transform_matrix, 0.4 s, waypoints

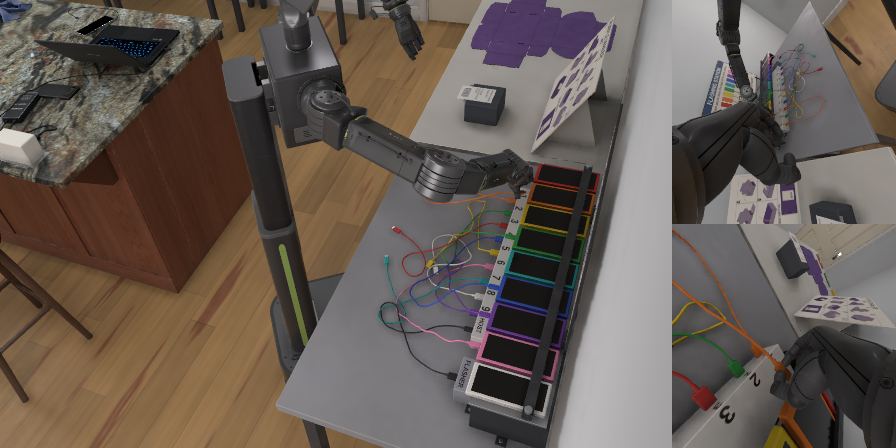R 557 -261 99, 23 -13 -97, 44 90 -2, 3, tips 16 28 91, 15 49 92, 5 38 53, -9 36 47, -18 35 43. L 401 180 316, 34 -6 -94, 18 98 0, 15, tips 14 -20 91, 14 -59 92, 6 -37 62, -8 -34 56, -17 -33 50. Base. Camera -87 -1458 1370, 8 70 -71, 97 -22 -11
right matrix: -0.871 0.436 0.227 0.557 0.417 0.900 -0.128 -0.261 -0.260 -0.017 -0.965 0.099; gripper: 0.003; thumb: 0.016 0.028 0.091; index: 0.015 0.049 0.092; middle: 0.005 0.038 0.053; ring: -0.009 0.036 0.047; little: -0.018 0.035 0.043
left matrix: -0.923 0.175 0.342 0.401 0.165 0.984 -0.061 0.180 -0.348 0.000 -0.938 0.316; gripper: 0.015; thumb: 0.014 -0.020 0.091; index: 0.014 -0.059 0.092; middle: 0.006 -0.037 0.062; ring: -0.008 -0.034 0.056; little: -0.017 -0.033 0.050
base: 0.000 0.000 0.000

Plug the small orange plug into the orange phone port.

right matrix: -0.873 0.425 0.238 0.566 0.401 0.904 -0.145 -0.268 -0.277 -0.031 -0.960 0.099; gripper: 0.000; thumb: 0.018 0.053 0.072; index: 0.021 0.025 0.072; middle: 0.005 0.038 0.052; ring: -0.009 0.036 0.046
left matrix: -0.923 0.176 0.341 0.401 0.164 0.984 -0.061 0.180 -0.347 -0.001 -0.938 0.316; index: 0.014 -0.059 0.091; ring: -0.008 -0.034 0.055; little: -0.018 -0.033 0.050
